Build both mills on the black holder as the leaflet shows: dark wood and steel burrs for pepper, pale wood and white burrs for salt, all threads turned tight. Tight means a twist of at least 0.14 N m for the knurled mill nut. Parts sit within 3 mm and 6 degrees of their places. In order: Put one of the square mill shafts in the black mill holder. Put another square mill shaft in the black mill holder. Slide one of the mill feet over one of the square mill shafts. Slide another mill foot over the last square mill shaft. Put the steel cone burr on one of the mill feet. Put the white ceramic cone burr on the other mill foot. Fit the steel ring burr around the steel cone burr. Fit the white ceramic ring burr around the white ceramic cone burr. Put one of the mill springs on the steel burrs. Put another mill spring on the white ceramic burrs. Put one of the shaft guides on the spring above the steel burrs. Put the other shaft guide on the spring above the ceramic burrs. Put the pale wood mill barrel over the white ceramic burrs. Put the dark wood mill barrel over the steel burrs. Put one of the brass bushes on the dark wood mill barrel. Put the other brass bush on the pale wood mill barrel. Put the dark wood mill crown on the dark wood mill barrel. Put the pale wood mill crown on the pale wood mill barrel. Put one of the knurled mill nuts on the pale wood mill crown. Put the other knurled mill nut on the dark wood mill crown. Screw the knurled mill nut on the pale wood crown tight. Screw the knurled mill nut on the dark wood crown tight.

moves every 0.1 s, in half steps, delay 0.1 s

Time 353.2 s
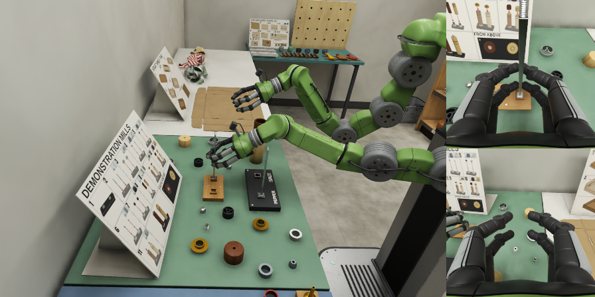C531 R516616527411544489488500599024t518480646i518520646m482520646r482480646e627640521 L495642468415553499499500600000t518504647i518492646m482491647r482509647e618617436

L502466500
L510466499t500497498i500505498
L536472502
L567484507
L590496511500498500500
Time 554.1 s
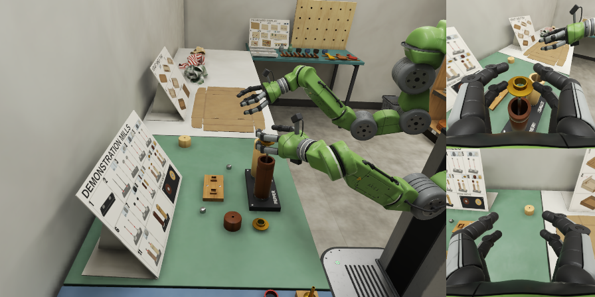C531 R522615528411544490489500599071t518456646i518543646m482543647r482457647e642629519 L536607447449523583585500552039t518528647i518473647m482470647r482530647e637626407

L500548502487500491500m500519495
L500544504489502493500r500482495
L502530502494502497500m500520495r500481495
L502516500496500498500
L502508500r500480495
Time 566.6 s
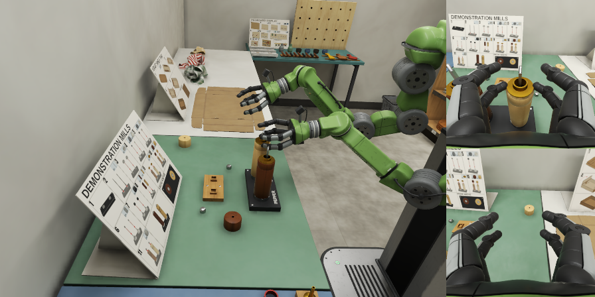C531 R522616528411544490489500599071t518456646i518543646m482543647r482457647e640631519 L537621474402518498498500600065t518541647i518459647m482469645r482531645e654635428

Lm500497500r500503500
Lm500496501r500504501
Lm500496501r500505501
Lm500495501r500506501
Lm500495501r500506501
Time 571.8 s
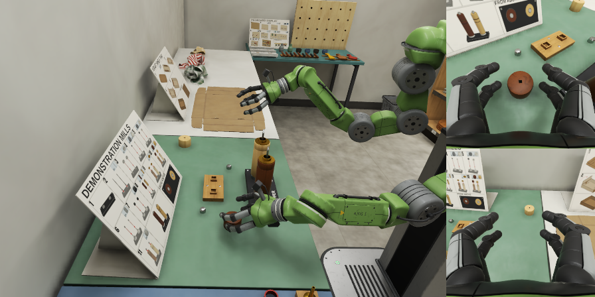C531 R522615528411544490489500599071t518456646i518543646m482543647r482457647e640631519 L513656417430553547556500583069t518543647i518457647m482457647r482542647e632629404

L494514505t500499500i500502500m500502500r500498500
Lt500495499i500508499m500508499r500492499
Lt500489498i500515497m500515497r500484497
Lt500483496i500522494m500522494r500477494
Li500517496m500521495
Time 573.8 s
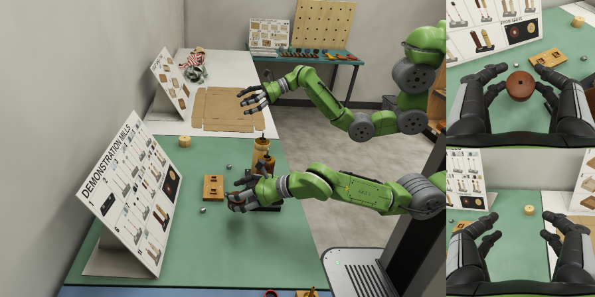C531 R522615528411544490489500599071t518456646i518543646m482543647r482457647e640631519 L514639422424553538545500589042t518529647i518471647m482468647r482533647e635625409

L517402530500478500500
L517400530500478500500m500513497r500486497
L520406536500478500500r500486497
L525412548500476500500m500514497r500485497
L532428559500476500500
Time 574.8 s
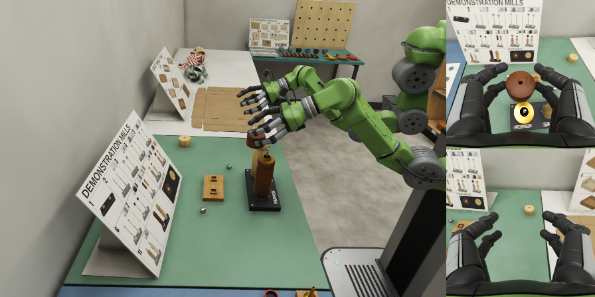C531 R522615528411544490489500599071t518456646i518543646m482543647r482457647e640631519 L526602445415553506507500600042t518529647i518471647m482468647r482532647e639612423

hold
Lm500518495r500481495
hold
L504498500m500519495r500480495
L506498499
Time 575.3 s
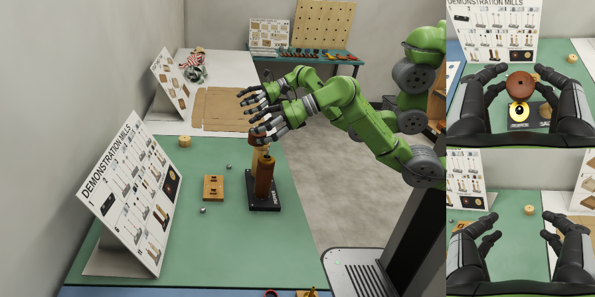C531 R522615528411544490489500599071t518456646i518543646m482543647r482457647e640631519 L526601447415553505506500600042t518529647i518471647m482468647r482532647e640612424

L520500498500502500500m500520495r500479495
L536502496500504500500
L544502495500504502500r500478494
L544502495m500521495
L530506497500502500500
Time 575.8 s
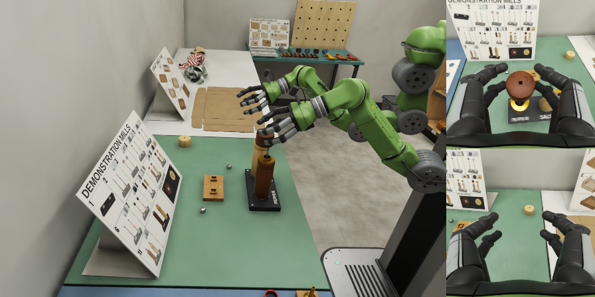C531 R522615528411544490489500599071t518456646i518543646m482543647r482457647e640631519 L533602446415552507508500600042t518529647i518471647m482468647r482532647e644615423

L512508499r500477494
L502514500m500522494
L500514500r500476493
L502516500m500523494
L504516498r500475493
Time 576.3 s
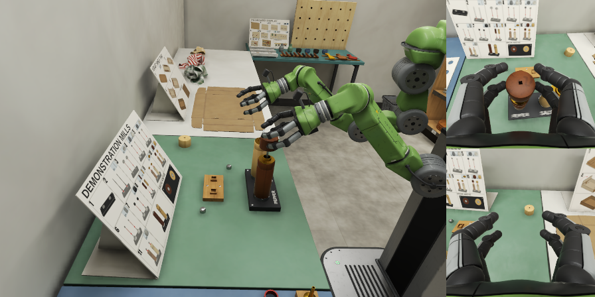C531 R522616528411544490489500599071t518456646i518543646m482543647r482457647e640631519 L535605446415553507508500600042t518529647i518471647m482468647r482532647e647618422

L504518498m500524494
L502518498
L502518500m500525493r500474492
L502518500
L502514500
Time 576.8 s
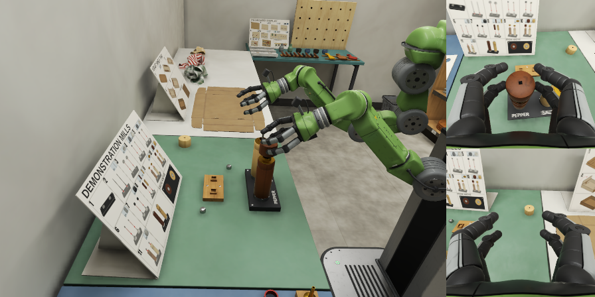C531 R522616528411544490489500599071t518456646i518543646m482543647r482457647e640631519 L536610446415553507508500600042t518529647i518471647m482468647r482532647e649620421

L502512500m500526493r500473492
L504512500
L504512500m500527493
L502512498m500527492r500472491
L502510498t500503500i500496500m500525493r500475492
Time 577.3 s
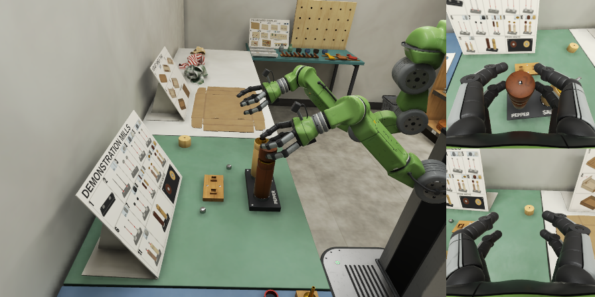C531 R522615528411544490489500599071t518456646i518543646m482543647r482457647e640631519 L536614446415553507508500600042t518529647i518471647m482468647r482531647e650622420

L502506498t500509500i500491500m500519495r500481494
L502502500t500514500i500486500m500512496r500487496
Lm500510497r500489496
Lm500508497r500491497
Lm500506498r500494498
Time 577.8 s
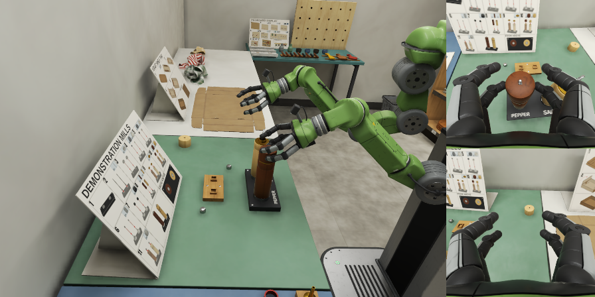C531 R522615528411544490489500599071t518456646i518543646m482543647r482457647e640631519 L536616446415553507508500600069t518543647i518458647m482467646r482532646e651623420

Lm500505499r500496499
Lm500503499r500498499
Lm500501500r500499500
Lm500499500r500501500
Lm500497500r500503500
Lm500496500r500505501
Lm500494501r500507501
Lm500493501r500507501
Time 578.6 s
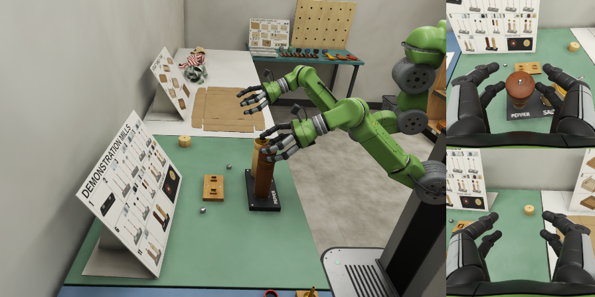C531 R522615528411544490489500599071t518456646i518543646m482543647r482457647e640631519 L536615446415553507508500600071t518543647i518457647m482464646r482536646e651623420

hold
Lr500503500
hold
Lm500499500
hold
R500500500 L506496499
R486508501 L518488498
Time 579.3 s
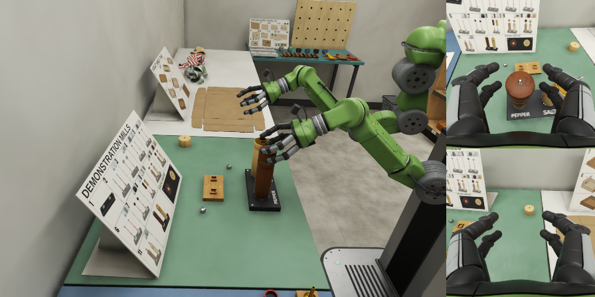C531 R522615528411544490489500599071t518456646i518543646m482543647r482457647e640631519 L536615446415553507508500600071t518544647i518457647m482457647r482543647e651623420

R466520502500502502500 L534478494
R442536504 L547466489
R424546506500504502500 L548460479
R414552505500504502500 L523468449500500502500
R410556506500506502500 L490482421500498504500
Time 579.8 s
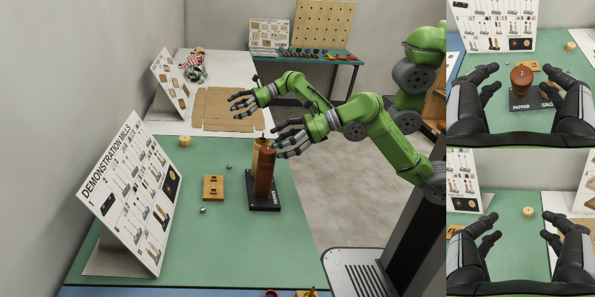C531 R511622529410543491490500600071t518456646i518543646m482543647r482457647e633631520 L544609444415552507509500600071t518544647i518457647m482457647r482543647e656622419

R410558506500506504500 L470498405500498504500
R410558506500504504500 L465512401500498504500
R410556508500504504500 L467518401501498506500
R412554507500506502500 L467518403501498506500
R414552507500506502500 L467518401501498506500
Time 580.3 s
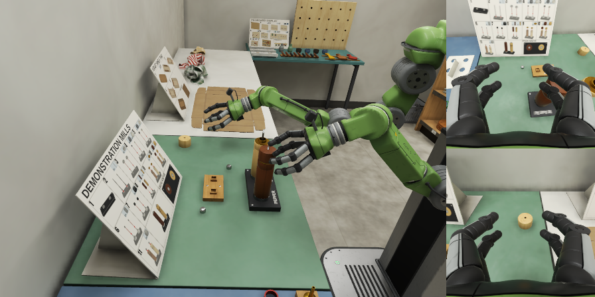C531 R486638531409542494494500600071t518456646i518543646m482543647r482457647e617628521 L537609421413549507508500600071t518544647i518457647m482457647r482543647e655623414

R420548507500506504500 L467518403501498506500
R438538505 L468518407501498506500
R460526502 L471516415499498506500
R482512502 L479512434
L487506455500498504500
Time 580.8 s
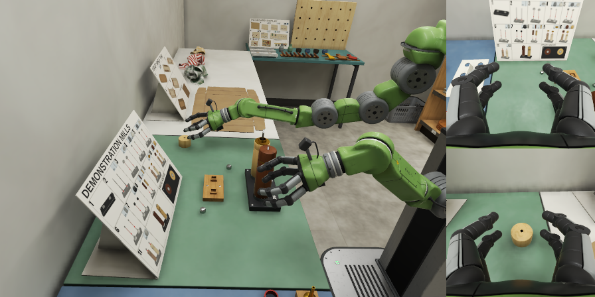C531 R467649532409541497497500600071t518456646i518543646m482543647r482457647e601619522 L528614396411545506507500600071t518544647i518457647m482457647r482543647e649625408

L495500476
hold
hold
hold
hold
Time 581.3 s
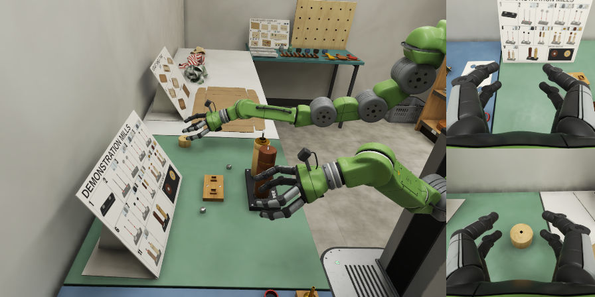C531 R467650533409540498497500600071t518456646i518543646m482543647r482457647e600618522 L526615390410544506506500600071t518544647i518457647m482457647r482543647e647625406

R498510498
R494522499500502500500
R490528499
R488528499t500503500i500497500m500497500r500503500
R488524499t500509500i500491500m500492500r500508500
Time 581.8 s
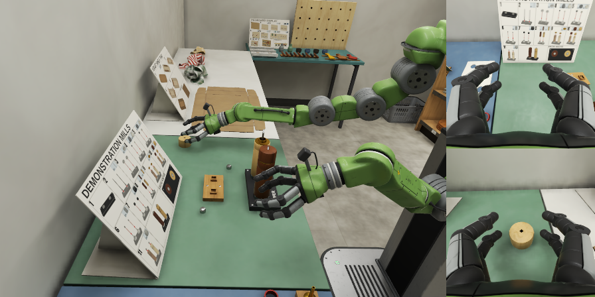C531 R465654532409540498498500600071t518456646i518543646m482543647r482457647e598617522 L526615390410544505506500600071t518544647i518457647m482457647r482543647e647625406

R490520499t500512500i500488500m500488500r500512500
R496510500t500507500i500493500m500493500r500507500
Rt500504499i500493499m500493499r500507499
Rt500508498i500487497m500486497r500513497
Rt500513497i500481495m500479495r500521495
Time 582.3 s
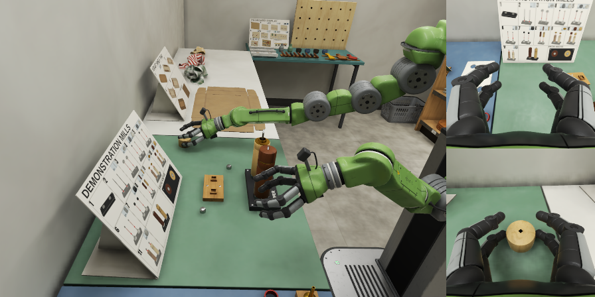C531 R462659532409540498498500600049t518468646i518532646m482534646r482466647e594613523 L526615390410544505506500600071t518544647i518457647m482457647r482543647e647625406

Ri500484496
Ri500492499m500482496r500519496 L502500500
R506496497t500492503i500513505m500497501r500504501
Ri500515505
Rm500495500r500505500
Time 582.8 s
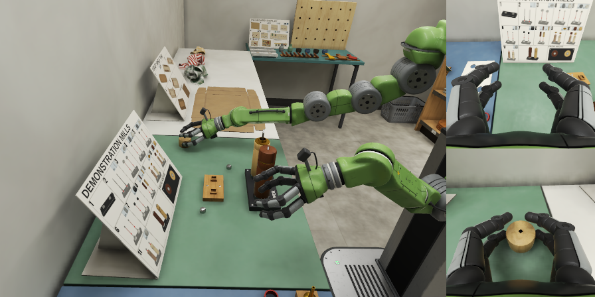C531 R462659532409540499498500600024t518478644i518517644m482532646r482467647e594613523 L526615390410544505506500600071t518544647i518457647m482457647r482543647e648625406

Rr500506499
Rm500493499r500507499
Rm500492499
R506488497500498500500r500508499
R509472493m500491499r500509499
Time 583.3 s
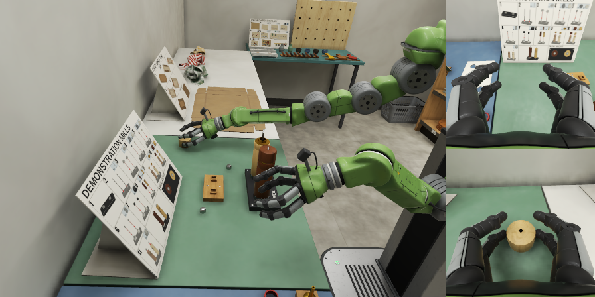C531 R462658532409541498498500600042t518471647i518529647m482533647r482467647e594613523 L526615390410544505506500600071t518544647i518457647m482457647r482543647e648625406

R522454482500492500500m500490498r500509498
R542444463500486500500r500510498
R555440450500480500500m500489498
R560436443500476500500m500489498r500511498
R560434441498474502500m500488498r500512497
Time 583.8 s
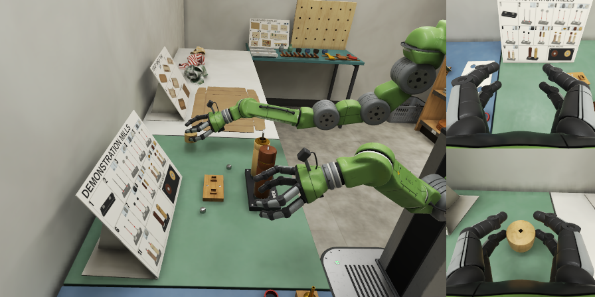C531 R471646524410541489487500599042t518471647i518529647m482532647r482468647e603621521 L526615390410544505506500600071t518544647i518457647m482457647r482543647e648625406

R560436441498474502500
R560436441500474500500m500487497r500513497
R560436441500474500500r500513497
R562434439500474500500m500486497r500514497
R560436441498474500500m500485497
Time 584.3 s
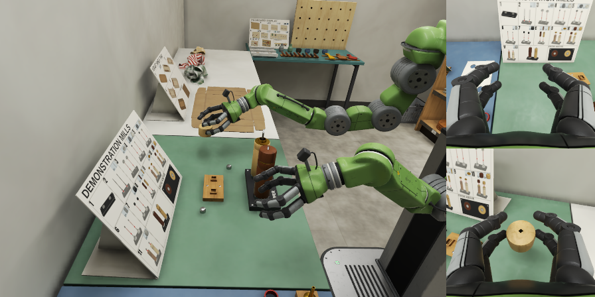C531 R487630509414540469466499594042t518471647i518529647m482532647r482468647e614625519 L526615390410544505506500600071t518544647i518457647m482457647r482543647e647625406

R560434441498474500500r500515497
R560436441500474500500m500484496r500515496
R560436441500474500500r500516496
R560436441500474498500
R560434439498474498500m500483496r500517496
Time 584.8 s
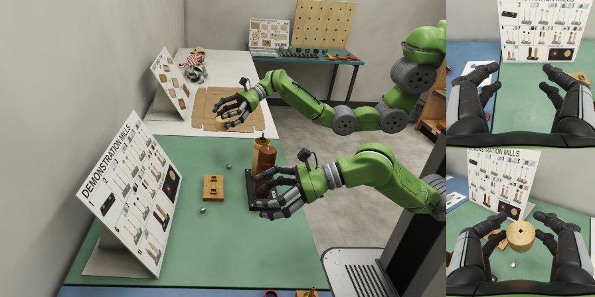C531 R503614493422540452447499585042t518471647i518529647m482532647r482468647e620624517 L526615390410544505506500600071t518544647i518457647m482457647r482543647e647625406

R562434439498474500500
R564442439500474500500m500482496r500518496
R565452435500472500500m500482495r500519495
R567470432500472498500m500481495
R567490434500474498500
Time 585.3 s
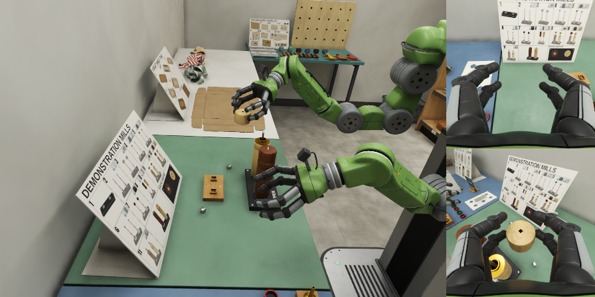C531 R519600477435540436430500571042t518471647i518529647m482532647r482468647e622620515 L526615390410544505506500600071t518544647i518457647m482457647r482543647e647625406

R558504443500478500500m500481495r500520495
R542510459498482500500m500480495
R526510475498488500500r500521494
Rm500479495r500522494
R504500498
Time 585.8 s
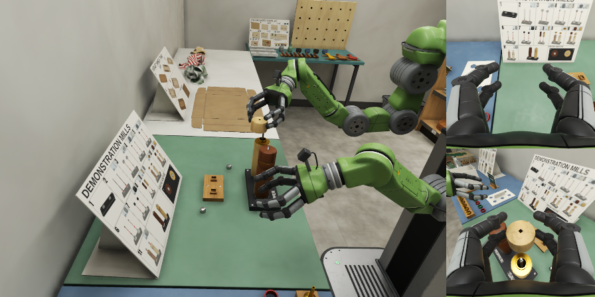C531 R531601466445540427420500560042t518471647i518529647m482532647r482468647e627622512 L526615390410544505506500600071t518544647i518457647m482457647r482543647e647625406

Rm500478494
Rr500523494
hold
Rm500477494r500524493
R500500502
Rr500525493
Rm500476493
Rr500526493
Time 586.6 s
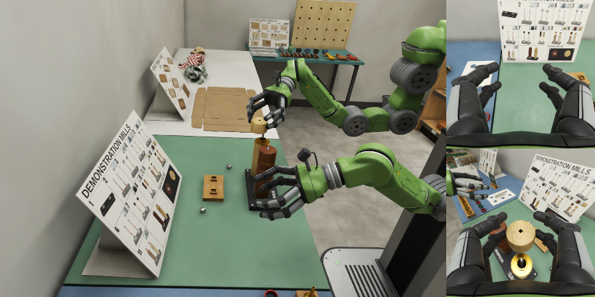C531 R530601466445540427420500560042t518471647i518529647m482532647r482468647e627622512 L526615390410544505506500600071t518544647i518457647m482457647r482543647e647625406

Rm500475493r500526492
R504498504
R514500515m500474493r500527492
R523502526500498500500
R528502533m500474492r500528492
R526502533m500473492r500528491
R518506520
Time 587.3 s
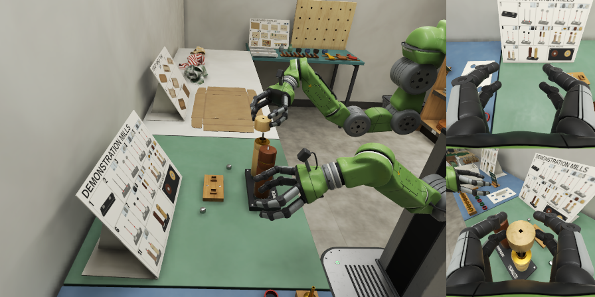C531 R535602471446540426420500559042t518471647i518529647m482532647r482468647e630623514 L526615390410544506506500600071t518544647i518457647m482457647r482543647e647625406

R507508507m500472492r500529491
R502512500
R502516500m500472491
R502516500m500471491r500530490
R502516500
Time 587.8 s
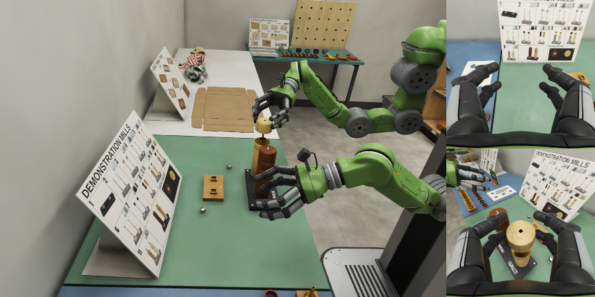C531 R536605473446540426419500559042t518471647i518529647m482532647r482468647e632625515 L526616390410544505506500600071t518544647i518457647m482457647r482543647e647625406

R502516500m500470491r500531490
R504518500
R502518502
R502516502m500469490r500532489
R502516502
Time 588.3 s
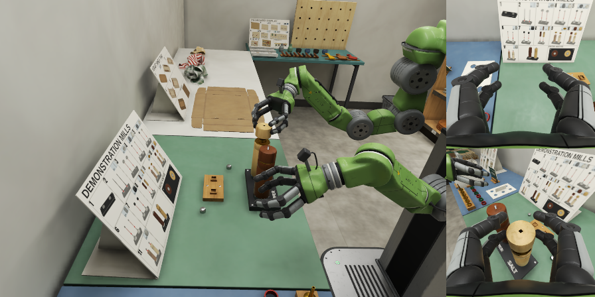C531 R536610473446540426419500559042t518471647i518529647m482532647r482469647e634627515 L526615390410544505506500600071t518544647i518457647m482457647r482543647e647625406

R504514500
R504512500m500468490r500533489
R502510502
R502512502m500467489
R502510500t500497500i500503500m500470490r500531489
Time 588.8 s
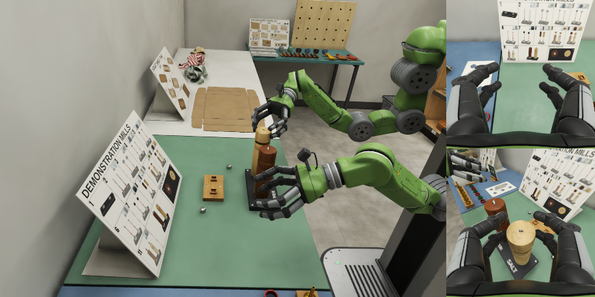C531 R536614473446540426419500559042t518471647i518529647m482532647r482469647e636629515 L526615390410544505506500600071t518544647i518457647m482457647r482543647e647625406

R502506500t500491500i500509500m500476492r500525492
Rt500486500i500514500m500482494r500519494
Rm500484495r500516494
Rm500486496r500514495
Rm500488497r500512496
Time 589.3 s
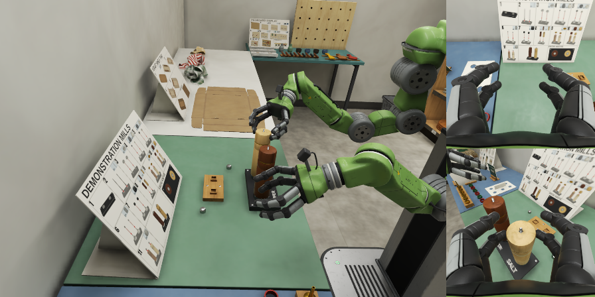C531 R536615473446540426419500559069t518457647i518542647m482532646r482468646e636629514 L526615390410544505506500600071t518544647i518457647m482457647r482543647e647625406

Rm500490497r500510497
Rm500492498r500508498
Rm500494499r500506499
Rm500496499r500504499
Rm500498500r500502500
Rm500499500r500501500
Rm500501500r500499501
Rm500503500r500497501
Rm500504501r500495501
Rm500507501r500493501
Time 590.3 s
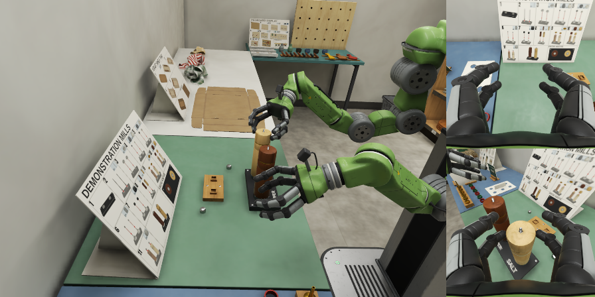C531 R536615473446540426419500559071t518456647i518543647m482535646r482466646e636629514 L526615390410544505506500600071t518544647i518457647m482457647r482543647e647625406

Rm500507501r500493500
Rm500505500
hold
hold
R511488513
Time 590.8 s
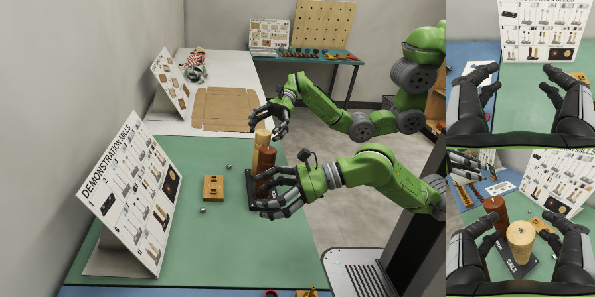C531 R536615473446540426419500559071t518456647i518543647m482543647r482458647e636629514 L526615390410544505506500600071t518544647i518457647m482457647r482543647e647625406

R521478528t500503500i500497500m500497500r500503500
R527472547t500508500i500492500m500492500r500509500
R524478560502502500500t500512500i500488500m500488500r500512500
R501508570504506498500t500512500i500488500m500488500r500512500
R475542571504508496500t500505500i500496500m500496500r500503500
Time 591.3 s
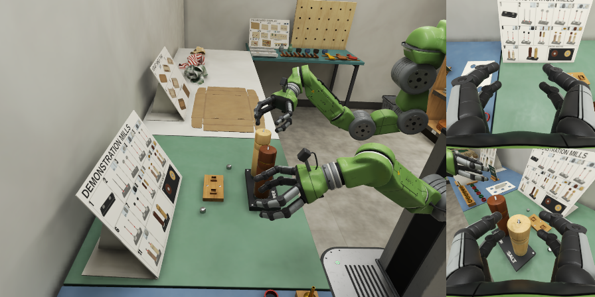C531 R541611482445541427420500560056t518464647i518536647m482536647r482465647e638628517 L526615390410544506506500600071t518544647i518457647m482457647r482543647e647625406

R459564569506510495500t500505499i500492499m500493499r500508499
R454570563506510495500t500503500i500497500m500498500r500502500
R453574551506512495500t500502500i500498500
R449580534506514495500t500506499i500492498m500492498r500507498
R447584512506514495500t500502500i500497500m500498500r500502500
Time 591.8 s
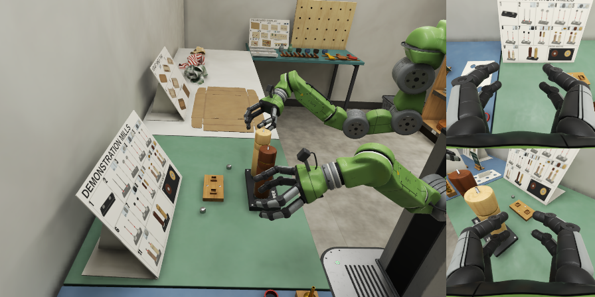C531 R530627499442546433425500566039t518473647i518528647m482528647r482472646e635630522 L526615390410544505506500600071t518544647i518457647m482457647r482543647e647625406

R447586492508514495500t500503499i500495499m500495499r500505499
R451580473506512495500t500499501i500502501m500501501r500499501
R456572466506512497500
R467554469504510498500
R480536478504506500500
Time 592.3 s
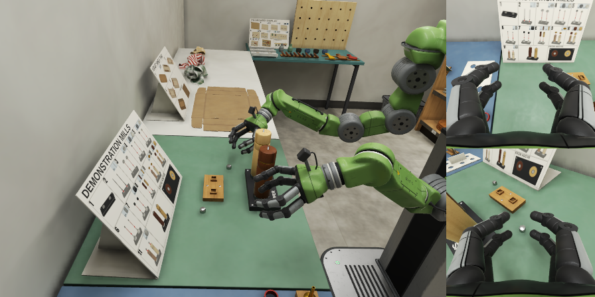C531 R517648497437552442432501573033t518475647i518524646m482524646r482476646e630633519 L526615390410544505506500600071t518544647i518457647m482457647r482543647e647625406

R491516489
hold
R502500498500502500500
hold
hold
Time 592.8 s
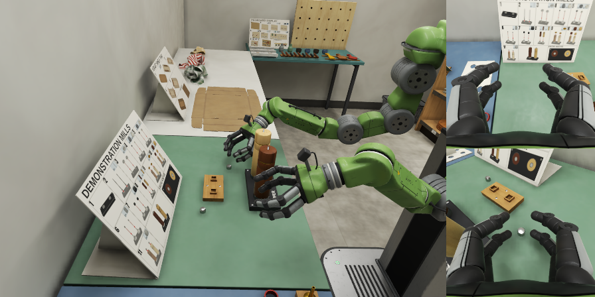C531 R513653494436553444434500575034t518475647i518525647m482525646r482475646e629634518 L526615390410544505506500600071t518544647i518457647m482457647r482543647e647625406

R498510496
R493522491
R491530489
R489526489t500504500i500497500m500497500r500502500
R491526489t500509500i500491500m500492500r500508500
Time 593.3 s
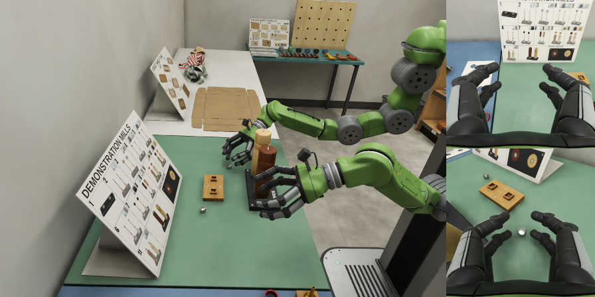C531 R512657492436553444434500575034t518475647i518525647m482525646r482475646e628635517 L526615390410544505506500600071t518544647i518457647m482457647r482543647e647625406

R493522491t500512500i500488500m500488500r500511500
R496512496t500506500i500495500m500493500r500510500
Rt500505500i500494500m500495500r500505500
Rt500502499i500496499m500496499r500503499
Rt500503498i500495498m500494498r500505498
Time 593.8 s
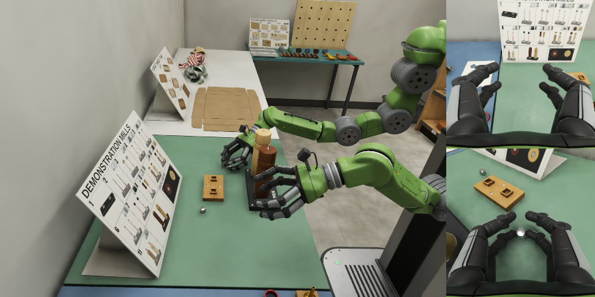C531 R510662490436553444434500575013t518486647i518515647m482517647r482484647e626635517 L526615390410544505506500600071t518544647i518457647m482457647r482543647e647625406

R502496500
R502478500r500504498
R502452500500504500500m500495498
R502424500500510500500
R504402498500516500500
